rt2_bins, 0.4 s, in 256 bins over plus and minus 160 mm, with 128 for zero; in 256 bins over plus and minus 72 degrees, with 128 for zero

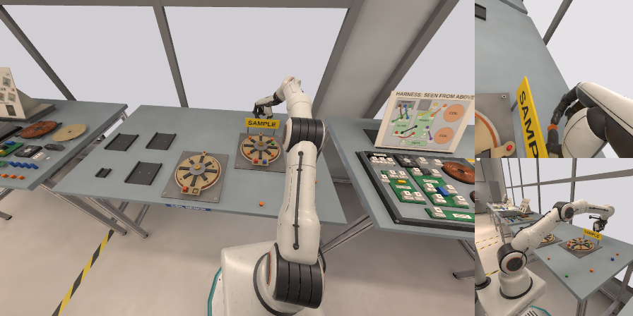R 846 -126 53, 0 0 -100, 86 51 0, 1, tips 24 49 154, 28 80 156, 9 63 89, -14 60 80, -31 59 72. Base. Head -8 47. Camera 22 144 631, 67 -10 -73, -14 -99 0

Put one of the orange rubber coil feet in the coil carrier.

0 104 155 190 128 128 131 255 128 128 128 128 128 128 128 128 128 128 128 128 128 128 128 128 128 128 128 128
